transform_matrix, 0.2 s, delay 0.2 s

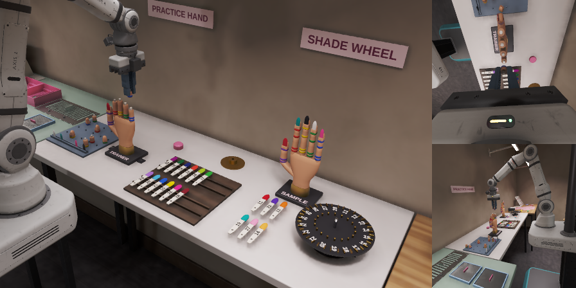R 504 30 1055, 1 -1 -100, 100 1 1, 14. Base. Camera -357 -896 1558, 72 49 -49, 58 -82 4
matrix: -0.008 1.000 0.006 0.504 1.000 0.008 -0.005 0.030 -0.005 0.006 -1.000 1.055; gripper: 0.014
base: 0.000 0.000 0.000

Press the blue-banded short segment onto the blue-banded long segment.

matrix: -0.008 1.000 0.006 0.505 1.000 0.008 -0.005 0.031 -0.005 0.006 -1.000 1.035; gripper: 0.000
